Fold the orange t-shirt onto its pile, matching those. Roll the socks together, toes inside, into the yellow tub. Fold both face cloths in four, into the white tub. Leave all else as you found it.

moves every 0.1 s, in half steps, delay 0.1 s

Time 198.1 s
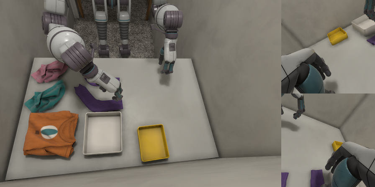C565 R483673328497600500593503462041t521527653i530589655m506589654e400663419 L552679377496600497475502597042t521473653i530411655m506411655e556682502

R519524495502466500500 L520498515503498496500
R519524495502468500500 L520500515503498494500
R515526496502470500500 L520500513503496494500
R515524496500472500500 L518500513503496496500
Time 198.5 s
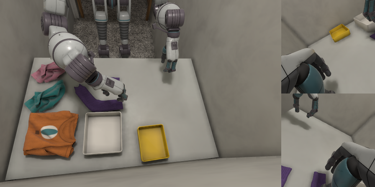C565 R487678327497600500599503486041t521527653i530589655m506589654e402659414 L556679381499600499473501596042t521473653i530411655m506411655e558681504

R513526496500476500500 L518500513502496498500
R511530496500480500500 L520502515502496498500
R511536496500484500500 L522500515500494500500
R509540497500488500500 L522500515500494500500
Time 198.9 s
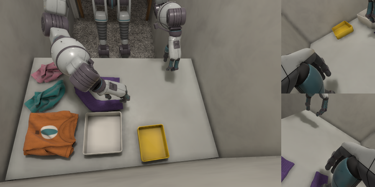C565 R489684326497600500600503502041t521527653i530589655m506589654e405657411 L561679383500600500470500595042t521473653i530411655m506411655e560681506

R507540497500488500500 L522500515500496500500
R505538497500490500500 L522498515500496500500
R504536499500490500500 L520500515500496500500
R504534499500492500500 L518500513500496500500
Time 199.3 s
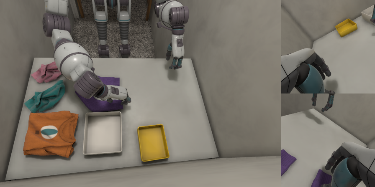C565 R491692325497600500599503510041t521527653i530589655m506589654e407656410 L565678387500600500467500594042t521473653i530411655m506411655e561681509

R504528499500492500500 L517500511
R502516498 L509500505500498500500
L504502503
R500500500
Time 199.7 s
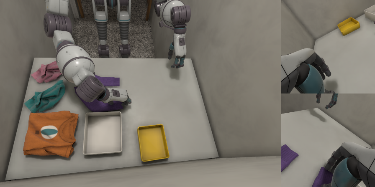C565 R491697325496600500599504515041t521527653i530589655m506589654e408656409 L568678388500600500465500594042t521473653i530411655m506411655e561680512

hold
hold
R500506500
R500512500
R500516500
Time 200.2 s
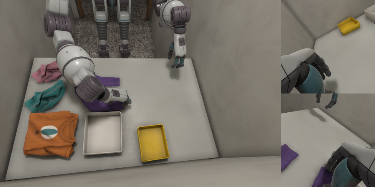C565 R491697325497600500599503515041t521527653i530589655m506589654e408656409 L568679388500600500465500594042t521473653i530411655m506411655e561680512

R500514500
R500512500
R500512500
R500508500
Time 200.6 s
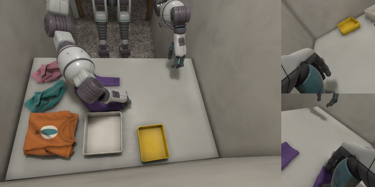C565 R491700325497600500599503515041t521527653i530589655m506589654e409657410 L568679388500600500465500594042t521473653i530411655m506411655e561680512

L500500500
hold
hold
R498506500t500504500i500496500m500498501
R496506499500500502500t500505500i500495500m500496501
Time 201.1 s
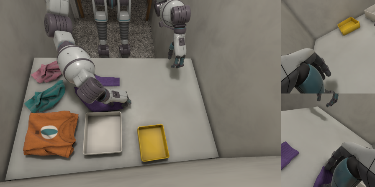C565 R492701325497600500599503515041t521527653i530588655m506588654e409657410 L568679389500600500465500594042t521473653i530411655m506411655e561680512

R494506499t500505500i500495500
R494506499t500505500i500495500m500496501
R494506499t500504500i500495500m500496501
R494506499499500504500t500504500i500495500m500496500
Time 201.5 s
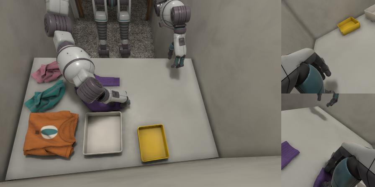C565 R491701325497600499599503515030t522533653i530582655m506583654e408657410 L568679389500600500465500594042t521473653i530411655m506411655e561680512

R494506499t500504500i500495500m500496500
R494506497t500505500i500495500m500496501
R494506497t500505500i500494500m500496501
R494506499502500502500t500505500i500494500m500496501
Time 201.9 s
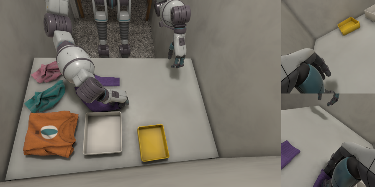C565 R490701325496600499599504515016t522539653i530575655m506576654e408657410 L568678389500600500465500594042t521473653i530411655m506411655e561680512

R494506499501500504500t500505500i500494500m500496500
R494506499t500505500i500494500m500496501
R494506499t499505500i500494500m500496501
R494506499500500502500t499505500i500494500m500496501
